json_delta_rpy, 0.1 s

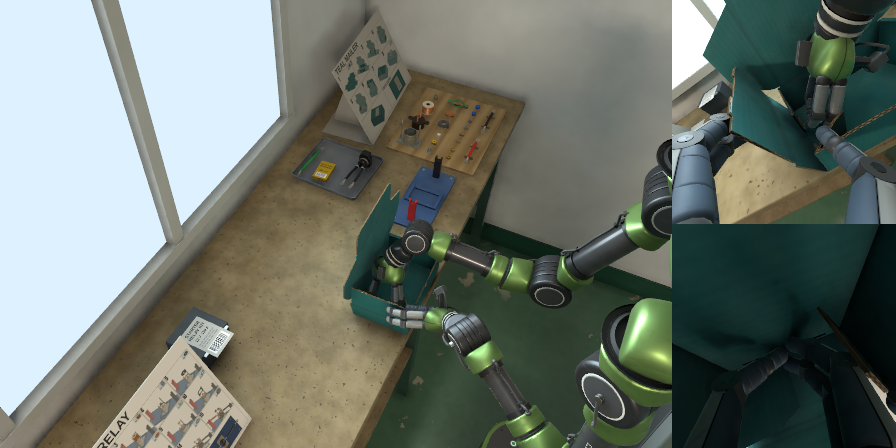R 601 -31 822, -18 57 -80, -96 6 26, 0, tips 0 -4 144, 12 10 146, -12 5 146. L 538 4 915, 91 -6 -41, -29 -80 -53, 73, tips 0 45 145, 12 -46 146, -12 -45 146. Base. Camera 249 864 2243, 32 -58 -75, -88 -48 0

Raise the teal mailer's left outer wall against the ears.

{"right": {"position": {"x": 1.3, "y": -7.1, "z": 2.0}, "rotation": {"roll": -0.6, "pitch": -0.3, "yaw": -0.6}, "thumb": {"thumb_x": 0.0, "thumb_y": -1.6, "thumb_z": 0.7}}, "left": {"position": {"x": 0.7, "y": -0.3, "z": -1.4}, "grip": 0.59}}
